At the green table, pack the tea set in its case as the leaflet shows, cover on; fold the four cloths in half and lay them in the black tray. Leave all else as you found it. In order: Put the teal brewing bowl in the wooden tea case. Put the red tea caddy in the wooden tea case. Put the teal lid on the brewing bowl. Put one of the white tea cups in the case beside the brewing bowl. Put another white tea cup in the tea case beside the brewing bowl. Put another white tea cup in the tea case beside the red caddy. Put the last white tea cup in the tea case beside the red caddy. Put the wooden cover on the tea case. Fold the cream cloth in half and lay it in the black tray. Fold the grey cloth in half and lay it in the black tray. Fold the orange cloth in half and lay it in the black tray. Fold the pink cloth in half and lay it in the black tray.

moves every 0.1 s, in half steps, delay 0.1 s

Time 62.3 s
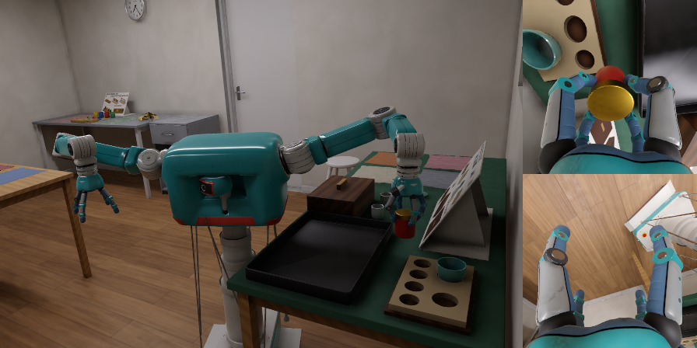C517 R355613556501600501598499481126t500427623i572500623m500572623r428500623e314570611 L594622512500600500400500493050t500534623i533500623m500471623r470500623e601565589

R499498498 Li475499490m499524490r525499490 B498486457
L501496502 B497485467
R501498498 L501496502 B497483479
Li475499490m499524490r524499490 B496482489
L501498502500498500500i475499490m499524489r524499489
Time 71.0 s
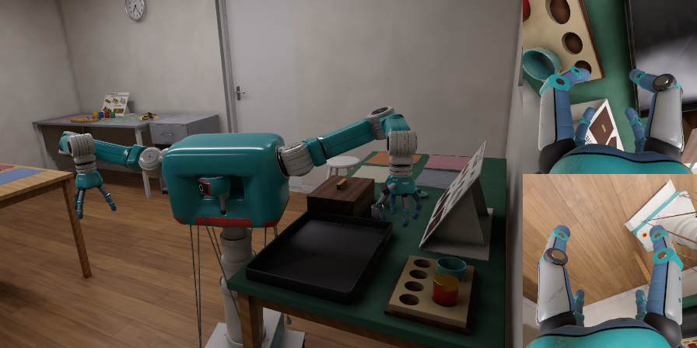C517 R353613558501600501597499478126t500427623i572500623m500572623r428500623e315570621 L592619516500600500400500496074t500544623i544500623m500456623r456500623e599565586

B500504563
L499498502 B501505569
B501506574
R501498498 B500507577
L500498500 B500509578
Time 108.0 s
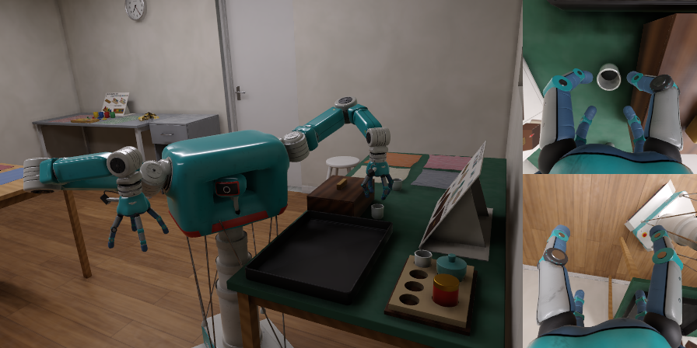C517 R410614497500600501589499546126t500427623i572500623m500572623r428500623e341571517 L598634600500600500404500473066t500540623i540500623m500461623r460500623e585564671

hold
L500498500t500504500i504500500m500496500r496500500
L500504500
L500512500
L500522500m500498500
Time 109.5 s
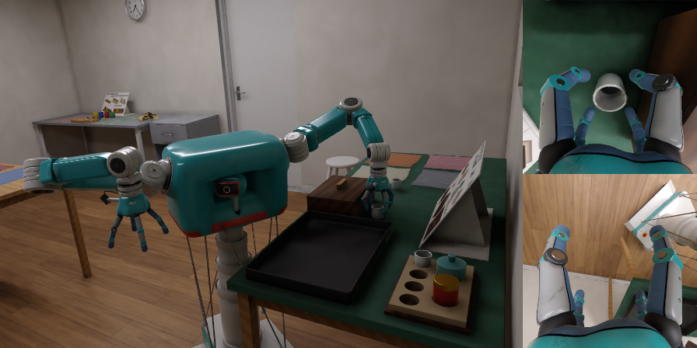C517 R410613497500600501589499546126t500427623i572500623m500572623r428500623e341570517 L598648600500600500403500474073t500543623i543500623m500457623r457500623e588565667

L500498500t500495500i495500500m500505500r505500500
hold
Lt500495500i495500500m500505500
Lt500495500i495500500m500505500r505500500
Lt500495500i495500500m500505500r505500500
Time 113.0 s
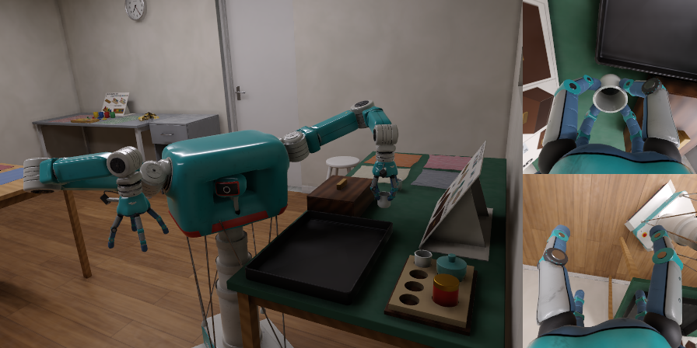C517 R410614497500600501589499546126t500427623i572500623m500572623r428500623e341570517 L597626574500600500410500457038t500526622i526500623m500475622r473500622e597566648

B500500499
B500500489
B499500472
R498498501 L498496499 B498500455
R497498503 B498498447
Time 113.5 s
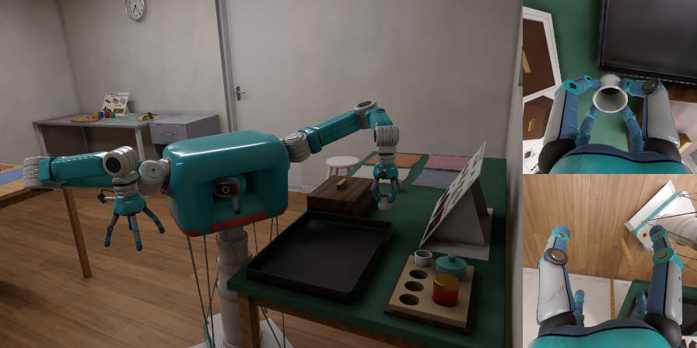C517 R402613501500600501592499540126t500427623i572500623m500572623r428500623e335570526 L595626566500600500407500464038t500526622i526500623m500475622r473500622e600566638

L499498498 B499497447
B500496457
B500495475
hold
R500496500 L501498504
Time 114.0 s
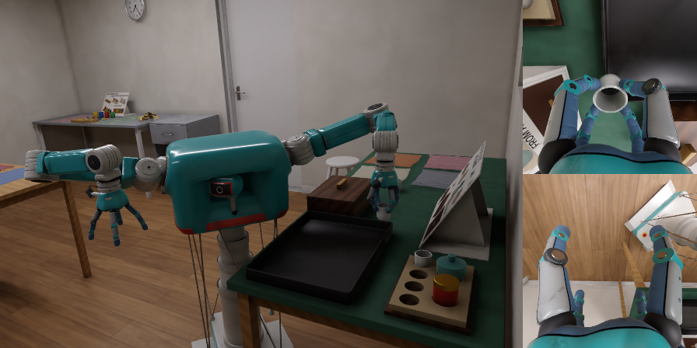C517 R391614509500600501596499529126t500427623i572500623m500572623r428500623e327570542 L590626549500600500403500475038t500526622i526500623m500475622r473500622e604566621

R499496502 L500496506
hold
hold
hold
L498496499 B500500500
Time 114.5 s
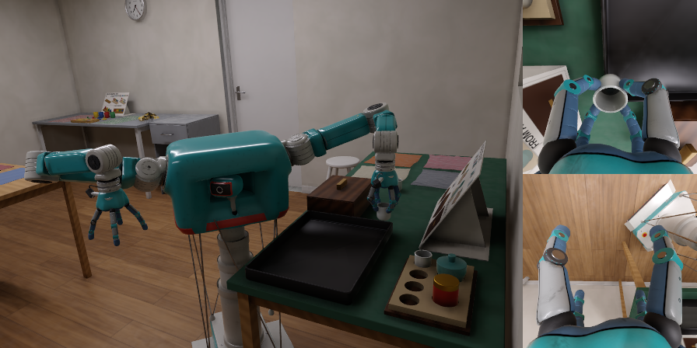C517 R391614509500600501596499529126t500427623i572500623m500572623r428500623e327570542 L590626550500600500403500475038t500526622i526500623m500475622r473500622e604566622

L492498482500498500500
L488498460500496500500
L483498438500494500500
L483498423500492500500
L487498416500490500500
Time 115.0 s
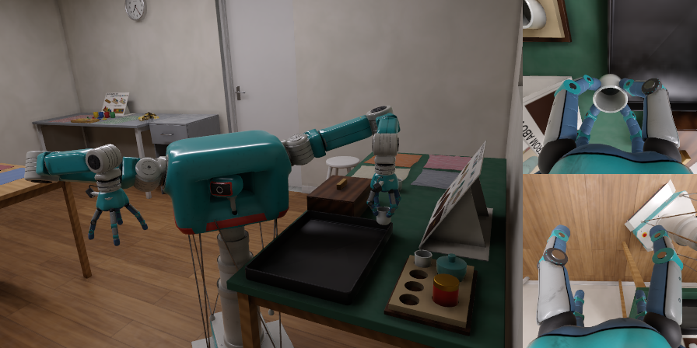C517 R391614509500600501596499529126t500427623i572500623m500572623r428500623e327570542 L586627537500600500404500471038t500526622i526500623m500475622r473500622e605568608

L491498415500490500500
L495498414498490499500
L500500413498490499500e480510418
L506502415500490500500e475510421
L510502414500490500500e469510420
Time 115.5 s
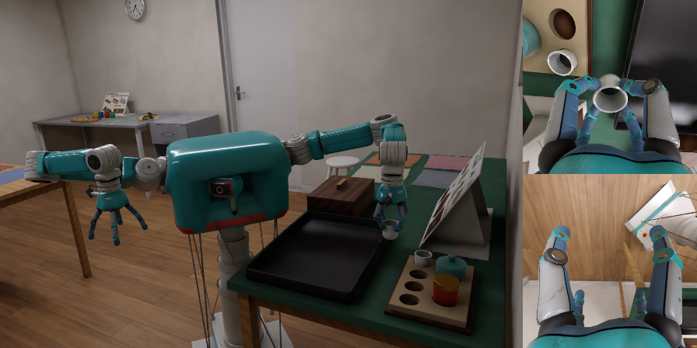C517 R391613509500600501596499529126t500427623i572500623m500572623r428500623e327570543 L585627515499600500407500463038t500526622i526500623m500475622r473500622e602571589

L517504418499492498500
L523506419499492498500
L534516426498492499500
L539526436498494499500
L533534459
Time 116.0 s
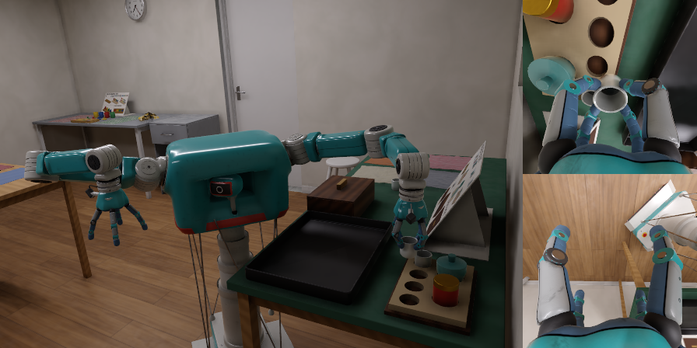C517 R391614509500600501596499529126t500427623i572500623m500572623r428500623e327570542 L593632491500600500411500455038t500526622i526500623m500475622r473500622e589577564

L519532482
L509518496
hold
hold
hold
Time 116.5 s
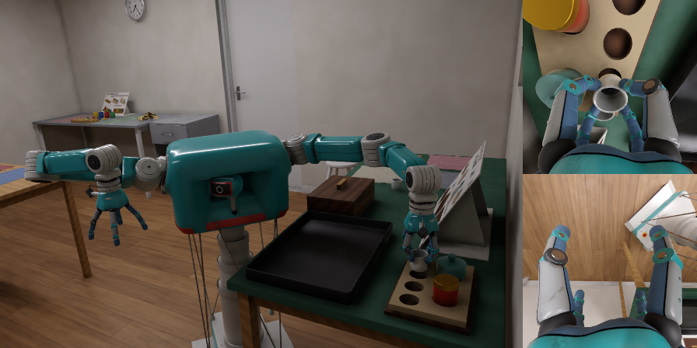C517 R391614509500600501596499529126t500427623i572500623m500572623r428500623e327570542 L595637489500600500411500455038t500526622i526500623m500475622r473500622e587581561

L501500502
L501506502
L499510502
L500514500
L499516502
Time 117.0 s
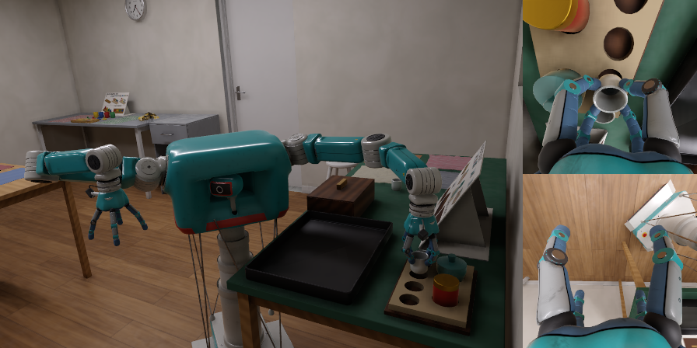C517 R391614509500600501596499529126t500427623i572500623m500572623r428500623e327570542 L595640489500600500411500455038t500526622i526500623m500475622r473500622e587582561

L499514502500498500500
L501510502
L500506500
L500502500
hold
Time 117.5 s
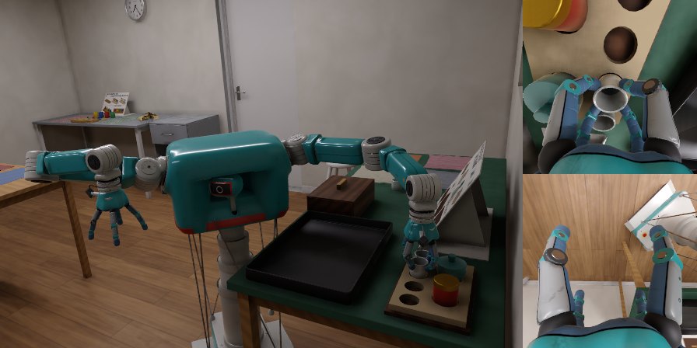C517 R391614509500600501596499529126t500427623i572500623m500572623r428500623e327570542 L595643489500600500411500454038t500526622i526500623m500475622r473500622e587583561

hold
hold
L499500502
L499506502
L499508502
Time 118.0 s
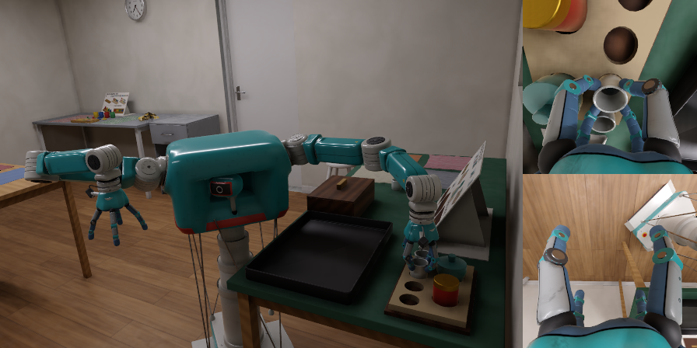C517 R391614509500600501596499529126t500427623i572500623m500572623r428500623e327570542 L596644489500600500411500454038t500526622i526500623m500475622r473500622e587584561

L499508502
hold
hold
hold
Lt500493498i490500497m500510497r509500497
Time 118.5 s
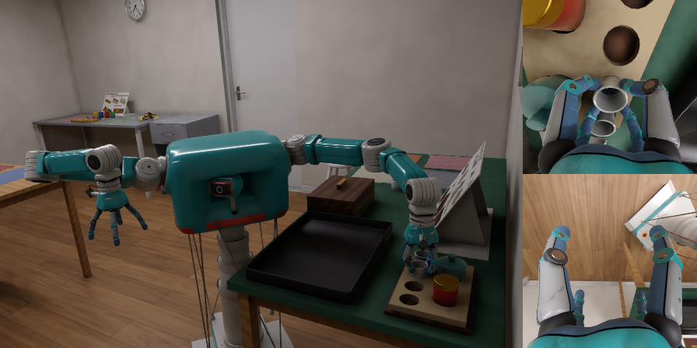C517 R391614509500600501596499529126t500427623i572500623m500572623r428500623e327570542 L596646489500600500411500454038t500526622i525500623m500475622r473500622e587585561

Lt500501500i499500500m500501500r501500500
Lt500502500i501500500m500499500r499500500
Lt500503500i502500500m500498500r498500500
Lt500503500i503500500m500497500r497500500
Lt500504500i506500500m500494500r495500500
hold
Lt500502500
Lt500501500
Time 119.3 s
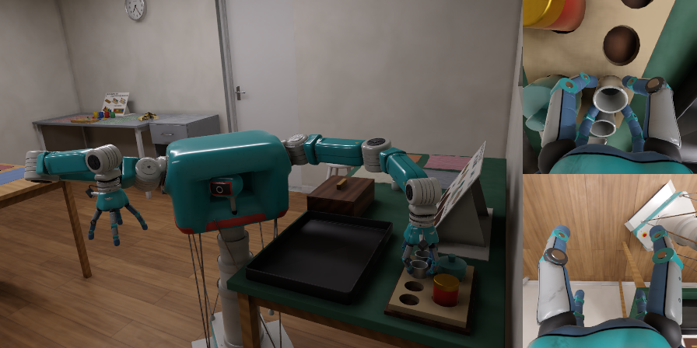C517 R391614509500600501596499529126t500427623i572500623m500572623r428500623e327570542 L596646489500600500411500454052t500532623i533500623m500467623r467500623e587585561

Lt500501500
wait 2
L499476502t500504500i503500500m500497500r497500500
L498452506500502500500
L493436525500506500500m500497500
L490434547500512500500
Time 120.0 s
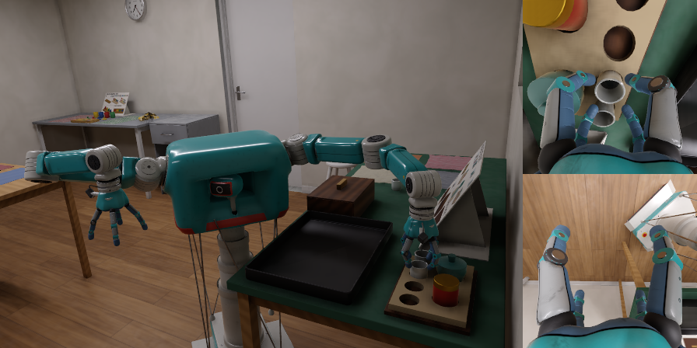C517 R391614509500600501596499529126t500427623i572500623m500572623r428500623e327570542 L595639490500600500411500455059t500537623i536500623m500465623r464500623e588582562

L492448570500514500500i501500500
L492464585500512500500
L499476593502512501500
L506482595502514501500
L515486593499512502500
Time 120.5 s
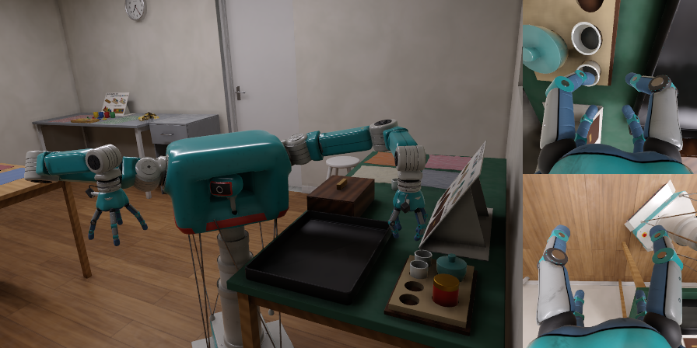C517 R391614509500600501596499529126t500427623i572500623m500572623r428500623e327570542 L594628511501600500406501467060t500537623i537500623m500463623r464500623e599574581

L524488591499510502500
L530490590502510501500
L531492589502512501500
L531492589500510500500
L533492589500510500500
